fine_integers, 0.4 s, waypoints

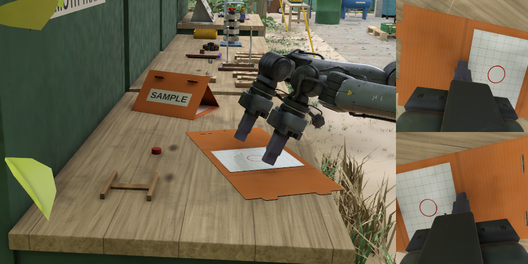R 534 -240 36, 42 10 -90, 23 -97 0, 0. L 486 -54 36, 41 10 -91, 23 -97 0, 0. Base. Camera 724 1222 489, -5 -96 -29, -100 4 2
53430,-24030,3632,-29947,-3483,-6735,0,48626,-5377,3622,-30005,-3538,-6630,0,0,0,0

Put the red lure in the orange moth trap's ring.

58857,-22772,5912,-29794,-2864,-8057,4993,47393,-1547,5715,-30118,-3540,-6220,43,3,-1,-1
